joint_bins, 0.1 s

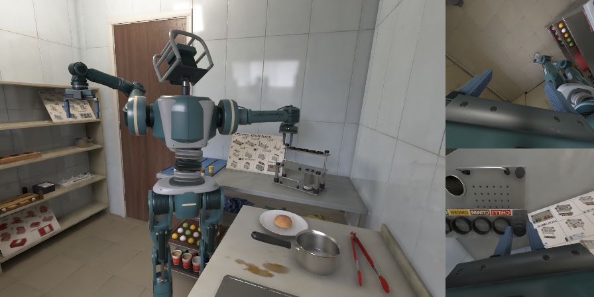R joints 78 106 -78 79 93 -91 -165, 243 -685 249, 0 0 -100, 67 75 0, 30. L joints 110 0 58 122 55 104 47, 154 472 425, 0 0 -100, 0 -100 0, 110. Torso joints 479. Base. Camera -1030 91 519, 94 -25 -22, -25 -97 3

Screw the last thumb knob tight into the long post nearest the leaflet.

127 128 129 128 128 128 148 70 128 128 128 128 128 128 128 255 128 128 128 128
